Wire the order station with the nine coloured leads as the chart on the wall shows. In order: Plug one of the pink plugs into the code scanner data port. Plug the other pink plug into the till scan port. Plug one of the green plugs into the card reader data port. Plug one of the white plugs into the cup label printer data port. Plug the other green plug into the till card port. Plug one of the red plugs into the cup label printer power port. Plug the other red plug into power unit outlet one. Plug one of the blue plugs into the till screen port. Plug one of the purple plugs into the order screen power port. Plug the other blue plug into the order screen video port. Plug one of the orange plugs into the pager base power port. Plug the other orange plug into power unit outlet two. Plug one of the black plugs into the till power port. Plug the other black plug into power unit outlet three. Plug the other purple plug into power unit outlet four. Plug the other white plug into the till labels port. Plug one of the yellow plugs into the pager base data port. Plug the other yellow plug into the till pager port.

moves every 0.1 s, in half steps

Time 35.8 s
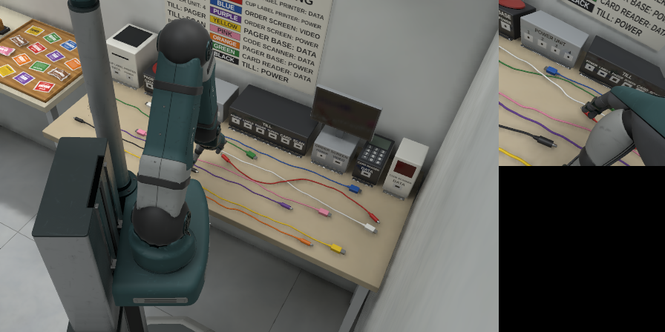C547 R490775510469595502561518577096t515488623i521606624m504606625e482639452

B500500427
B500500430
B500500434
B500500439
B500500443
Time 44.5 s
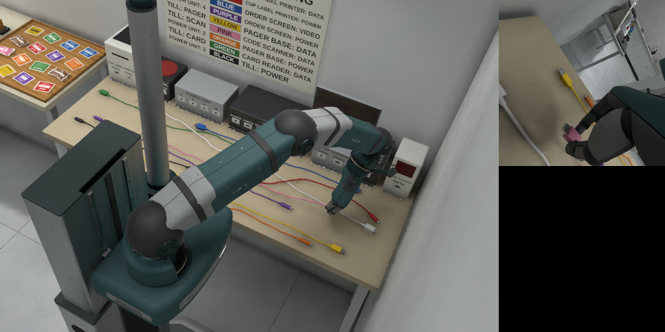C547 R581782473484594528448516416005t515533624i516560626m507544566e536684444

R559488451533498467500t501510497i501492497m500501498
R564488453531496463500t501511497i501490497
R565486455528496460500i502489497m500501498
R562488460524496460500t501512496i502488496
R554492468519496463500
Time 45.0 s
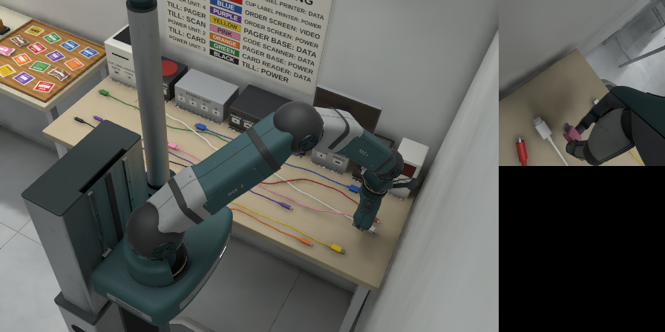C547 R599779461514584552464553423004t515534624i516560626m507545563e535666430

R546496473514496469500m500500499
R526498484508498482500
R509498495
Rt501510497i502490497
R500500500500500500500t501506498i501493498
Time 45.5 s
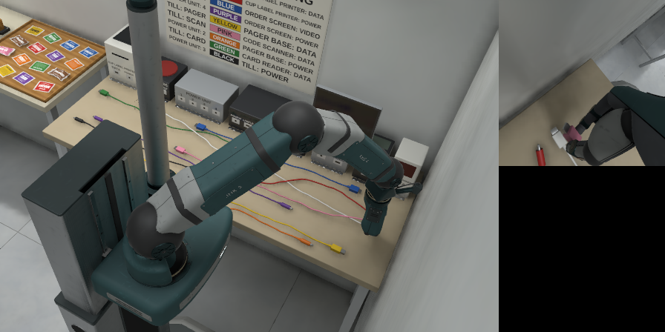C547 R604778458522580556471560426005t515534624i516560625m507545563e534663426

Rt501505499i501495499m500499501
R501500497m500499502
R503500497 B498500499
R507500495m500500502 B496500499
R508500497 B495500500
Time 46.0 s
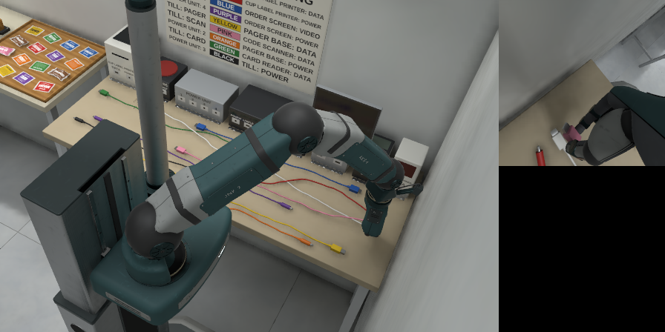C547 R605778458522580556471560426005t515533624i516561626m507544565e534663426

R509500497 B494500500
R512500493 B492500500
R516500490 B490500500
R517498489 B489500501
R519500489 B489500501
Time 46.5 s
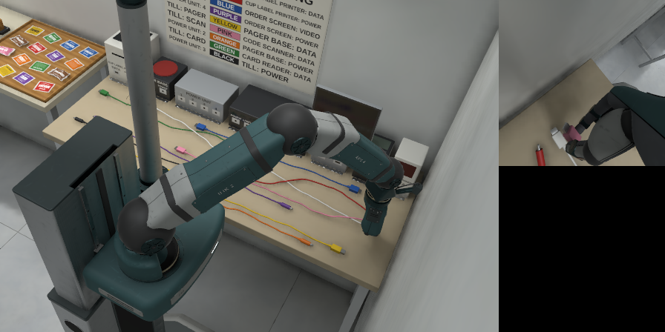C547 R604778458522580556471560425005t515533624i516561626m507544565e532665427

R521500488 B488500500
R523500487 B486500500
R523498487 B485500500
R525500487 B485500500
R528500483 B485500500
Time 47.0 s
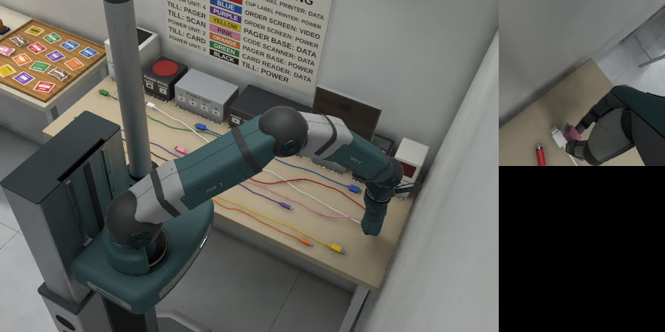C547 R604779459522580556472560425005t515533624i516561626m507544565e528669429

R528500483 B484500500
R528498483 B483500500
R526498484 B483500500
R528500483 B483500501
R530500483 B483500501
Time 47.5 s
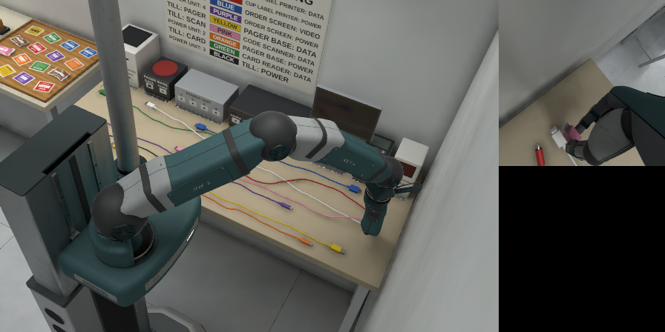C547 R604778459522580556471560425005t515533624i516561626m507544565e524674431

R529500485 B484500500
R527500486 B484500500
R526502484 B484500500
R526500484 B485500500
R525498487 B486500500
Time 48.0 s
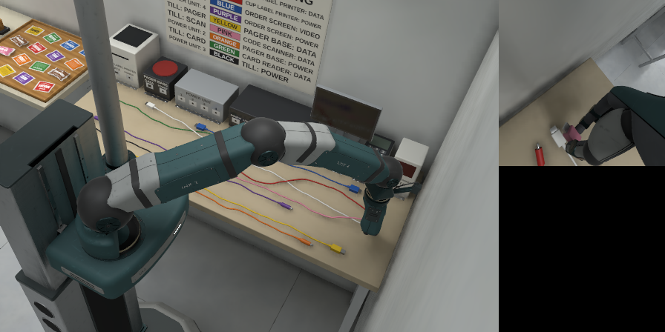C547 R604778459522580556472560425005t515533624i516561626m507544565e520680433

R523500487 B486500500
R521502488 B487500500
R519498489 B488500500
R517500489 B489500500
R516500490 B490500500
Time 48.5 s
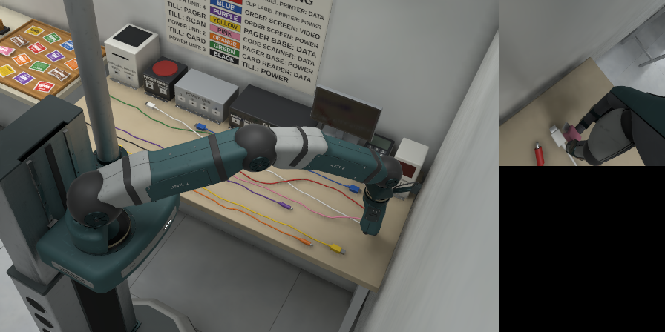C547 R603778459522580556472560425005t515533624i516561626m507544565e516686435

R514500493 B492500500
R512500493 B494500500
R509500495 B495500500
R505500496 B496500500
R504498499 B497500500
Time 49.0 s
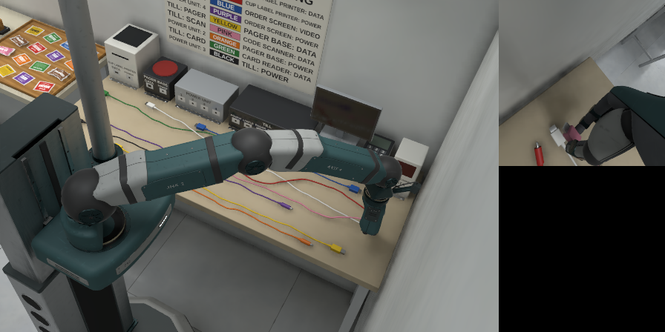C547 R603778459522580556472560425005t515533624i516561626m507544565e514690436

hold
hold
hold
R501494496502478493500
R499488492501456485500
